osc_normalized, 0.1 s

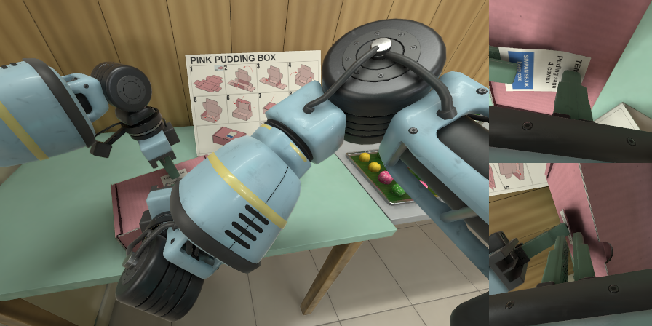R 534 33 89, 94 -3 -34, -34 0 -94, 8. L 605 40 84, 3 -17 -98, 97 24 -1, 0. Base. Head -16 40. Camera 223 -24 406, 74 -21 -64, -28 -96 0

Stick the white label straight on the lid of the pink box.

[0.000, 0.000, 0.000, 0.000, 0.000, 0.000, 0.83, 0.000, 0.000, 0.000, 0.000, 0.000, 0.000, 1.00, 0.000, 0.000, 0.000, 0.000, 0.000]
